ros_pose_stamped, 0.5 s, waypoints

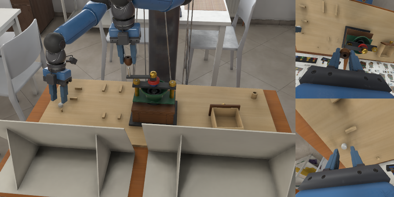R 510 -379 52, 20 -5 -98, 26 97 0, 36. L 522 -95 252, 0 5 -100, 1 100 5, 30. Base. Camera 1393 53 787, -78 -7 -63, -9 100 0
right_pose: {position: {x: 0.5104, y: -0.3791, z: 0.0520}, orientation: {x: 0.129, y: 0.986, z: -0.012, w: 0.104}}
right_gripper: {position: 0.0365}
left_pose: {position: {x: 0.5224, y: -0.0953, z: 0.2516}, orientation: {x: 0.004, y: 1.000, z: 0.026, w: 0.000}}
left_gripper: {position: 0.0303}
base: {forward: 0.0000, left: 0.0000, turn_left: 0.000}

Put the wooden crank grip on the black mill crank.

right_pose: {position: {x: 0.5107, y: -0.3788, z: 0.0520}, orientation: {x: 0.122, y: 0.987, z: -0.013, w: 0.100}}
left_pose: {position: {x: 0.5260, y: -0.0963, z: 0.2490}, orientation: {x: 0.003, y: 1.000, z: 0.024, w: 0.000}}
left_gripper: {position: 0.0005}
base: {forward: -0.0001, left: -0.0003, turn_left: 0.001}
